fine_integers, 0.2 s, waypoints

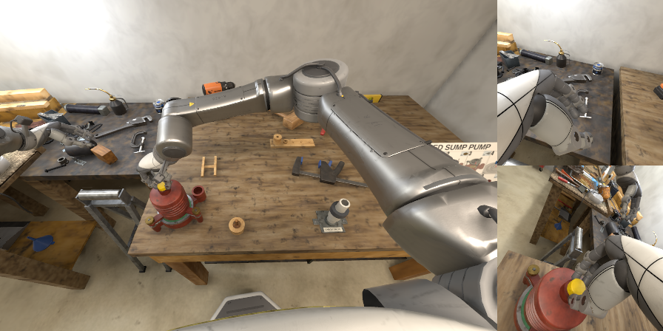R 501 221 206, 0 0 -100, 40 92 0, 20, tips 16 32 134, 25 69 135, 6 68 134, -11 44 65. L 717 510 241, 27 -58 -77, -91 -42 0, 31, tips 15 -27 134, 25 -74 135, 7 -74 135, -11 -44 71. Base. Camera 134 -7 687, 65 -9 -76, -14 -99 0
50107,22078,20616,-6431,-30731,70,1981,1559,3230,13369,2538,6867,13491,628,6794,13416,-1063,4372,6476,71712,51012,24054,22355,-14203,8139,3111,1465,-2688,13434,2525,-7390,13545,700,-7447,13541,-1068,-4389,7083,0,0,0

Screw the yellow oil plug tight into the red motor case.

50115,22143,20657,-16026,-26968,129,557,1642,4431,13028,2435,6218,13309,626,6428,13302,-1065,4531,6082,71717,51084,24124,22380,-14152,8054,3113,1470,-2671,13447,2500,-7418,13541,783,-7431,13551,-1065,-4368,7024,-32,4,6
